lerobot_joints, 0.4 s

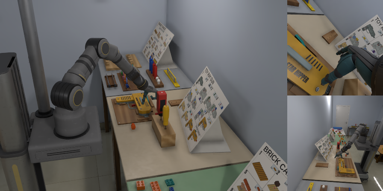R joints -54 55 -10 83 -50 25 91, 483 359 75, 0 0 -100, 100 4 0, 61, tips 12 -11 103, 13 89 104, 5 37 62. Torso joints 583. Base. Camera 146 -1109 901, 17 87 -46, 98 -20 -1
{"j1.pos": -54.1, "j2.pos": 54.8, "j3.pos": -9.7, "j4.pos": 83.2, "j5.pos": -50.2, "j6.pos": 24.6, "j7.pos": 91.2, "grip.pos": 76, "thumb_x.pos": 12.3, "thumb_y.pos": -10.5, "thumb_z.pos": 103.0, "index_x.pos": 12.7, "index_y.pos": 89.4, "index_z.pos": 103.6, "middle_x.pos": 5.0, "middle_y.pos": 36.9, "middle_z.pos": 62.3, "t1.pos": 582.8, "forward.pos": 0.0, "left.pos": 0.0, "turn_left.pos": 0.0}

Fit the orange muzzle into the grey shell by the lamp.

{"j1.pos": -62.0, "j2.pos": 46.1, "j3.pos": -17.8, "j4.pos": 99.8, "j5.pos": -54.4, "j6.pos": 19.1, "j7.pos": 101.1, "grip.pos": 44, "thumb_x.pos": 12.3, "thumb_y.pos": 7.1, "thumb_z.pos": 104.5, "index_x.pos": 12.7, "index_y.pos": 71.2, "index_z.pos": 105.2, "middle_x.pos": 5.0, "middle_y.pos": 36.9, "middle_z.pos": 62.2, "t1.pos": 582.8, "forward.pos": 0.0, "left.pos": 0.0, "turn_left.pos": 0.0}
